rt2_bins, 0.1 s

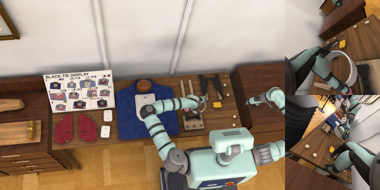R 399 -337 1002, 0 0 -100, 20 98 0, 17, tips 13 19 104, 13 60 105, 5 36 62. L 450 -22 961, -1 -1 -100, -56 83 0, 81, tips 14 21 98, 18 -97 100, 3 -98 101. Base. Camera -232 482 2761, 40 -7 -91, -10 -99 3

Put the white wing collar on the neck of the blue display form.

0 128 128 128 128 128 128 202 128 128 128 128 128 128 128 128 128 132 137 129 129 128 144 0 128 128 128 128 128 128 128 128 128 128 128 128
